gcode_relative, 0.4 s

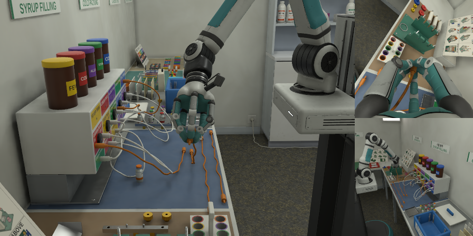R 482 375 1044, 11 75 -65, 95 -28 -16, 9, tips 0 -11 146, 11 -4 145, 8 11 146, -7 11 146, -11 -4 146. Base. Camera 496 1192 1375, 2 -94 -33, -100 -2 -2

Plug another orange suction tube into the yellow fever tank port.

G91 G1 X37.1 Y-17.1 Z35.4 A-3.8 B1.0 C-25.3 S5.4
M100 (thumb) 0.0 -1.9 1.9
M100 (index) 3.3 -0.9 3.8
M100 (middle) 1.4 2.4 2.9
M100 (ring) -2.0 2.4 3.0
M100 (little) -2.4 -0.9 2.5
